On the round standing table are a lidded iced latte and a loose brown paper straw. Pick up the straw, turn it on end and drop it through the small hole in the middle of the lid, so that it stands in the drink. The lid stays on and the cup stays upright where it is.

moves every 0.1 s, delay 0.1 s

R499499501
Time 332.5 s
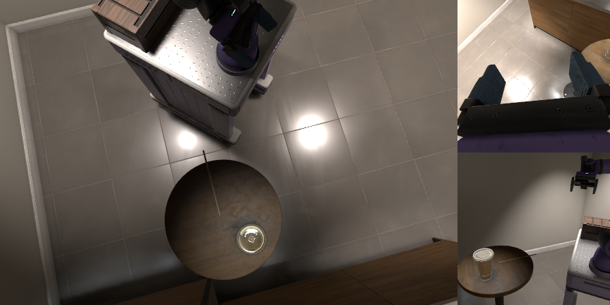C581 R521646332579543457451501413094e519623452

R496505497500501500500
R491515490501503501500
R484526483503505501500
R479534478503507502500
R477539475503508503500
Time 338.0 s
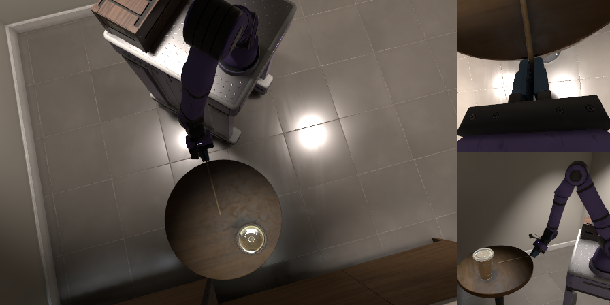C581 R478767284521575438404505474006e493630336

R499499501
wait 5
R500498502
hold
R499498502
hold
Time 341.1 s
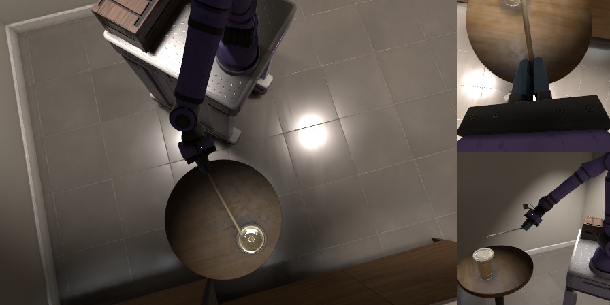C581 R482713268521571432414480452006e505612378

R505466483492487511500
R505469483492487511500
R504471484492487512500
R504473484492487512500
R504475484492487511500
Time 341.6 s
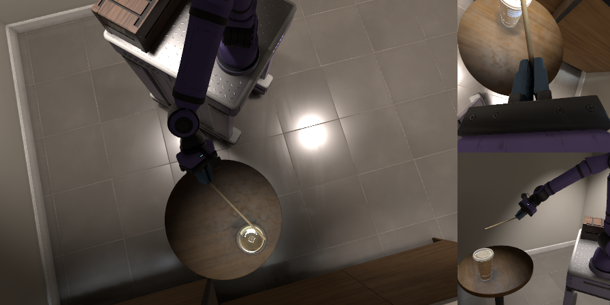C581 R485693257524565428439453437006e506611380

R505477484492487511500
R505480485493487512500
R505481484493487512500
R504483485492487511500
R504484485492487511500
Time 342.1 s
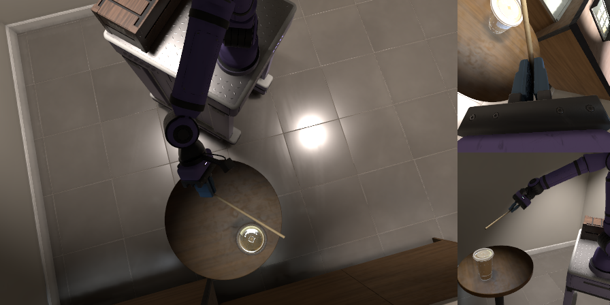C581 R488682247529561426468433433006e506612377

R504485485492487512500
R504486485492487512500
R505487485492487511500e495503489
R505489485493488511500
R504489485493487511500
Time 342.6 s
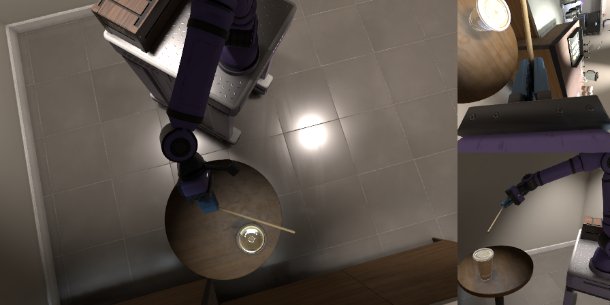C581 R491674238535556425501420440006e505613371

R505490485492487511500
R504491485492487512500
R505492486492487512500
R505494485492487512500
R504494485492487511500
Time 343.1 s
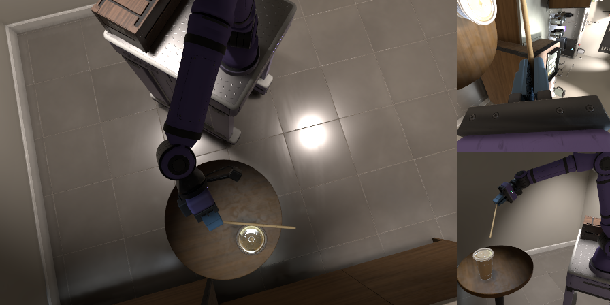C581 R493670229541554427532416456006e503616363

R504495486493487511500
R505495486493487511500
R505496485492487511500
R505497485492487512500
R505498485492487512500
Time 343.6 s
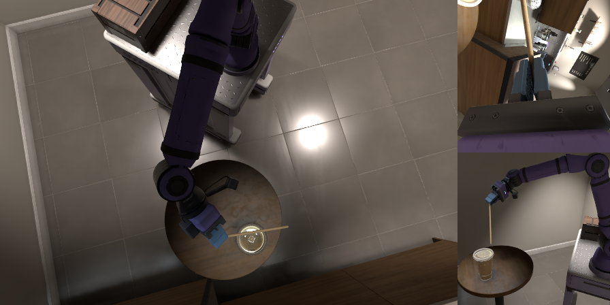C581 R496668220548554430558421480006e501619354

R505498486492488511500
R504499486492488511500
R504500486493487512500
R504500486493487511500
R505501487493488510500
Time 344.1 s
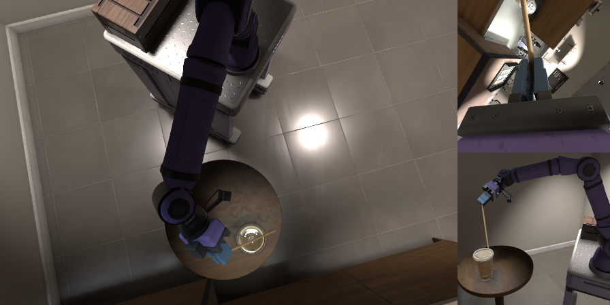C581 R499668211552555435576436507006e499624344

R504501489494490509500
R502501491495492508500
R498505494497495505500
R493508498
R492507500
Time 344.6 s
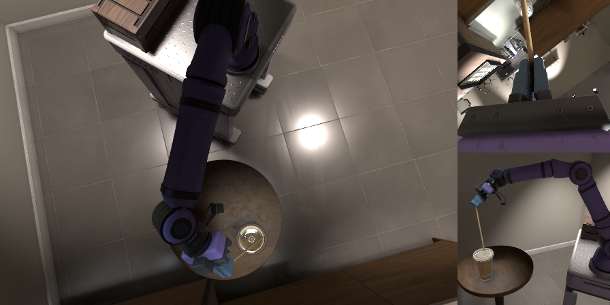C581 R500671204555557439582450527006e497629336

R493505500
R496503500
R497501501
hold
R499499502
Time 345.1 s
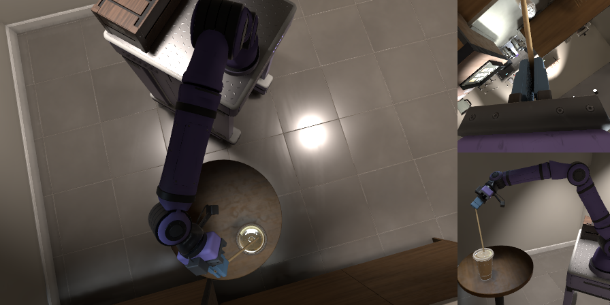C581 R497674203555557439582450527006e496630335

hold
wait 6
R495504500
R490510498
R489510498
R492505499
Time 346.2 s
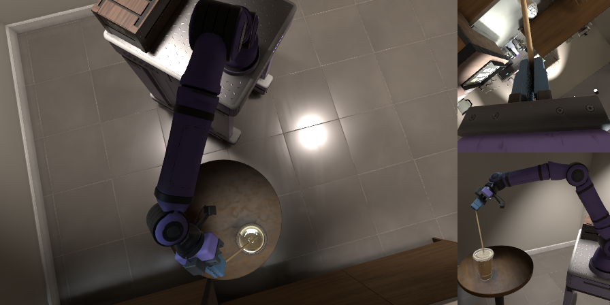C581 R495676203555557439582450527006e495631334

R493503500
R495501500499500501500
R504496503498500504500
R514491507497500510500
R523488510495500514500
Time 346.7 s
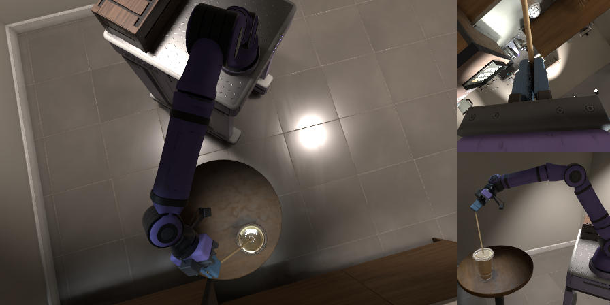C581 R493678202554557438583451527006e494631333

R527488512495501515505
R530489512495501517500
R532491513494500517500
R532494513494500516500
R530497512495500515500
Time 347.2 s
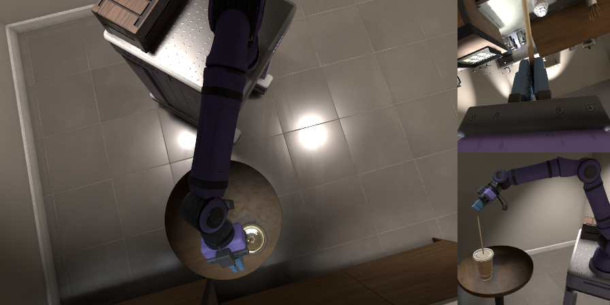C581 R509673207536564432593480530006e506624344

R523500510497500512500
R515501507498500508500
R507500504
R502499503499500501500
hold
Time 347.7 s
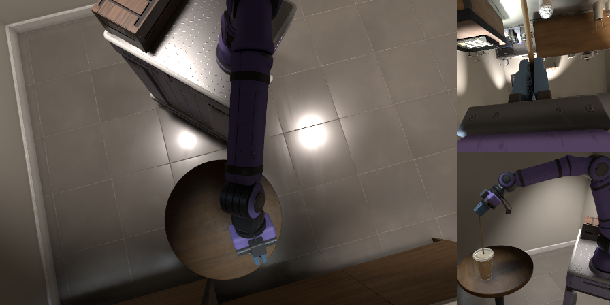C581 R520674211523566429595500531006e514621350

hold
R499508501
R499519501
R500529501
R500534502
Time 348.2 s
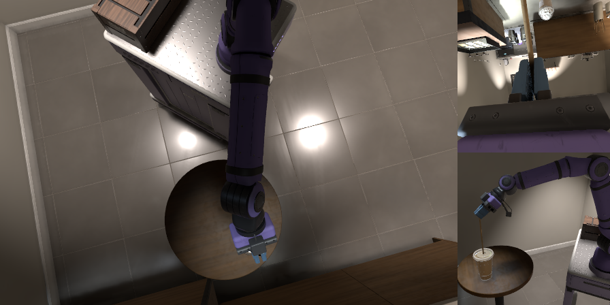C581 R520678211523566428595500531006e513621349

R500538502
R499538501501500500500
R499535501
R500530502
R500523502
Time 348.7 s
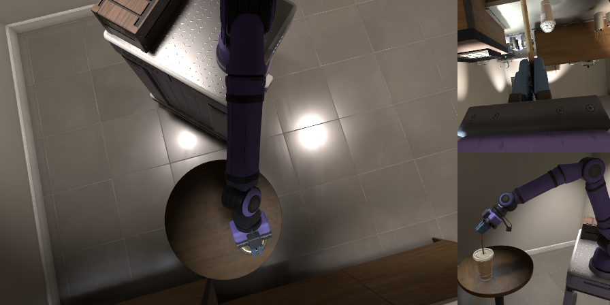C581 R520699210523566429595500531006e510624343

R500516502
R499507502
hold
hold
hold
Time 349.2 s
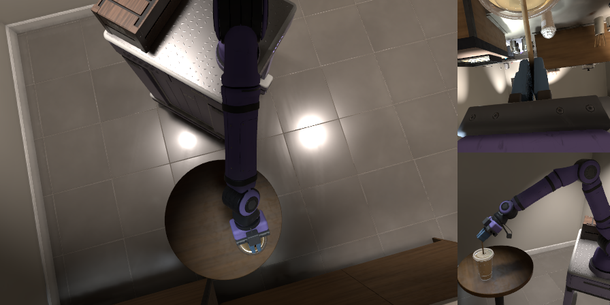C581 R520707211523566429595500531006e507626340

R500499502500500500522
hold
hold
R499498502
hold
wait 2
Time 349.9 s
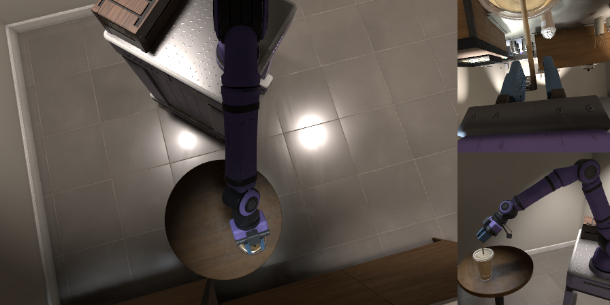C581 R520707211523566429595500531028e507626340

hold
R499491503500500500527
R498479506
R496469515500500500527
R492463528
R488464537499501500514
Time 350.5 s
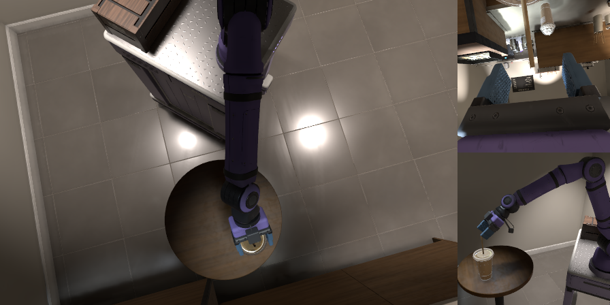C581 R519697215523566429595500531075e509623345

R487472540
R488482536500500500505
R490488529
R493493518
R497497508
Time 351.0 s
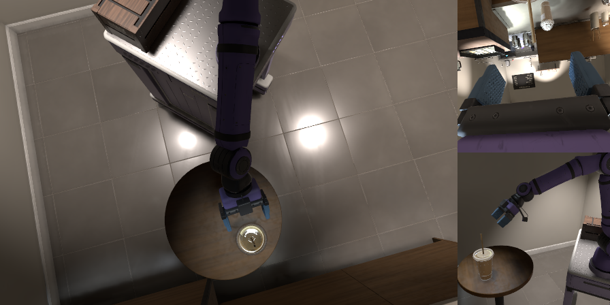C581 R513686232523566428595500531094e508615365

hold
hold
hold
hold
hold
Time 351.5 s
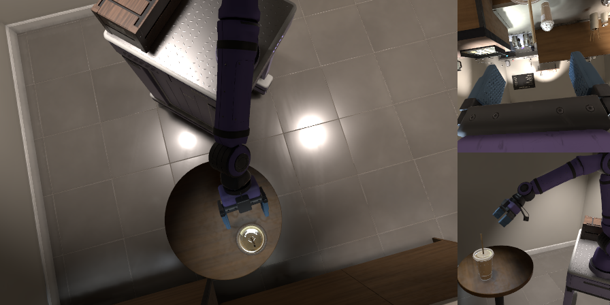C581 R513686233523566428595500531094e508614367

hold
hold
hold
hold
hold
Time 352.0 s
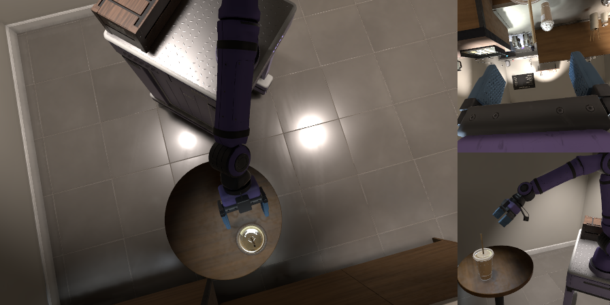C581 R513686233523566429595500531094e508614367

done
